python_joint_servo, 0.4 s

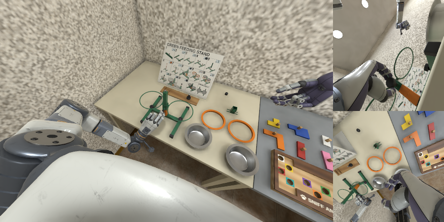R joints 76 47 -55 75 108 -106 103, 560 -224 1186, -32 88 -34, 12 -32 -94, 32, tips 15 23 124, 24 70 126, 7 70 125, -10 40 66, -21 39 60. L joints 38 53 -110 97 -104 -92 110, 444 217 949, 100 -5 0, 2 52 -86, 30, tips 15 -22 124, 24 -67 125, 6 -66 125, -10 -41 66, -22 -39 59. Torso joints 792. Base. Head 24 54. Camera 117 30 1495, 54 24 -81, 41 -91 0
right.servo_j([1.326, 0.819, -0.965, 1.305, 1.883, -1.854, 1.797])
right.gripper.move(0.032)
right.move_thumb(0.015, 0.023, 0.124)
right.move_index(0.024, 0.070, 0.126)
right.move_middle(0.007, 0.070, 0.125)
right.move_ring(-0.010, 0.040, 0.066)
right.move_little(-0.021, 0.039, 0.060)
left.servo_j([0.659, 0.932, -1.917, 1.692, -1.817, -1.610, 1.925])
left.gripper.move(0.030)
left.move_thumb(0.015, -0.022, 0.124)
left.move_index(0.024, -0.067, 0.125)
left.move_middle(0.006, -0.066, 0.125)
left.move_ring(-0.010, -0.041, 0.066)
left.move_little(-0.022, -0.039, 0.059)
torso.move(0.792)
base.move(0.000, 0.000, 0.000)
head.move(0.423, 0.938)

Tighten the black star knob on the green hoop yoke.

right.servo_j([1.329, 0.818, -0.964, 1.304, 1.883, -1.856, 1.798])
right.move_index(0.024, 0.071, 0.126)
left.servo_j([0.740, 1.011, -1.982, 1.768, -1.841, -1.443, 1.715])
left.gripper.move(0.029)
left.move_thumb(0.015, -0.021, 0.124)
left.move_index(0.024, -0.066, 0.125)
left.move_middle(0.006, -0.061, 0.125)
left.move_ring(-0.010, -0.041, 0.065)
left.move_little(-0.021, -0.039, 0.060)
torso.move(0.791)
